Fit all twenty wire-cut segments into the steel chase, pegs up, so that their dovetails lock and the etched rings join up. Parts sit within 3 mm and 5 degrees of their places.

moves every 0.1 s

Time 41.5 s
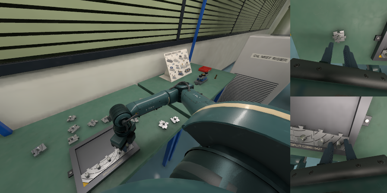C536 R480616310500600500543500590028e546561347 L394598261500600500586500550028e380522190

hold
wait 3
R500495500
R500489500
R499485500
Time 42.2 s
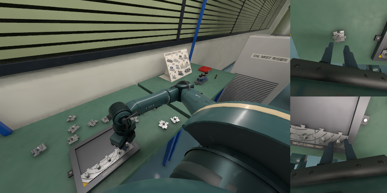C536 R480614310500600500543500590028e545560347 L394598261500600500586500550028e380522190

R496483502
R487486509
R476491516
R464495523
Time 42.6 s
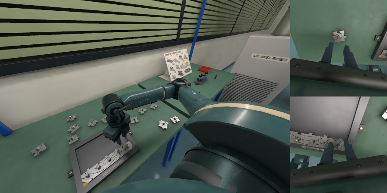C536 R472607315501600499543500590028e541558348 L394598261500600500586500550028e380522190

R454498529
R450499533
R448500535
R447500535
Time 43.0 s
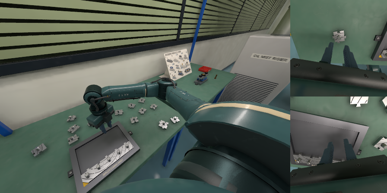C536 R450607330501600499543500590028e525556347 L394598261500600500586500550028e380522190

R447500535
R449502533
R452505531
R460507527
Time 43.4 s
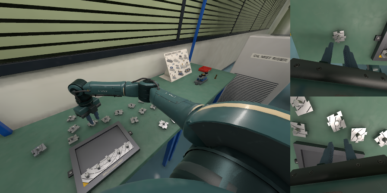C536 R430608342501600499543501590028e505554339 L394598261500600500586500550028e380522190

R469507521
R481506513
R491505506
R497503503
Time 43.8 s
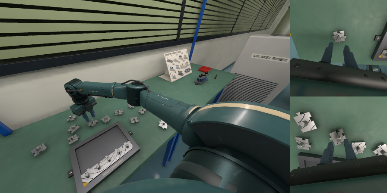C536 R421611348501600499543500590028e494553332 L394598261500600500586500550028e380522190

R499501501501500501500
hold
hold
R500507500
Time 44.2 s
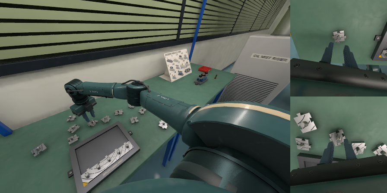C536 R420611348500600500543500590028e494553332 L394598261500600500586500550028e380522190

R500513500
R500515499
R500514500
R500510500
